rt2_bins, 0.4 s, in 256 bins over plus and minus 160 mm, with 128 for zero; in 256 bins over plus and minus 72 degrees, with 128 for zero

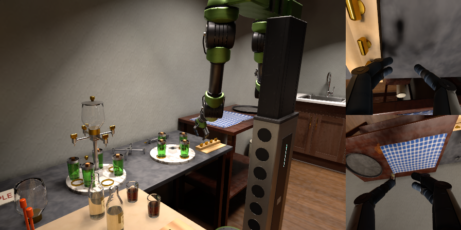R 305 -700 494, 50 -4 -87, 9 100 0, 34, tips 0 -26 146, 12 25 147, -12 25 146. L 470 -204 60, 14 -27 -95, 99 5 14, 45, tips 0 32 145, 12 -30 147, -12 -30 147. Base. Camera -514 1117 608, 67 -70 -23, -72 -70 2

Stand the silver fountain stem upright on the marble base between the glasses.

0 126 127 128 128 128 128 185 128 128 128 128 128 128 128 128 128 127 127 128 128 128 128 164 128 128 128 128 128 128 128 128 128 135 133 128
